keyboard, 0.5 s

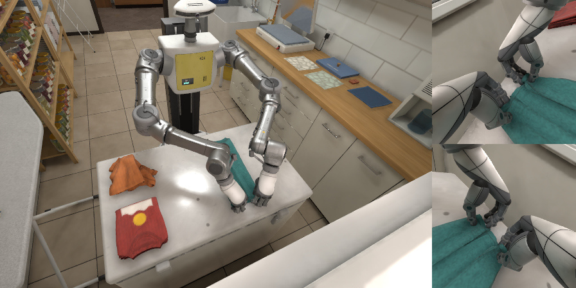R 151 802 393, 3 99 11, 68 6 -73, 10, tips 17 39 133, 24 65 135, 6 66 135, -11 63 131. L 237 801 421, -9 99 6, 13 -5 99, 21, tips 15 -32 134, 25 -69 135, 7 -69 136, -11 -69 132. Base. Camera 829, 6 74 66, 100 -9 0

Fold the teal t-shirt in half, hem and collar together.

R> a6 f1 w6 x9 thumb 4 26 -16 index -2 -16 -8 middle 0 -10 -4 ring 0 -3 0 L> d1 f2 w8 x16 thumb 0 -5 0 index 0 7 0 middle 0 8 0 ring 0 8 0
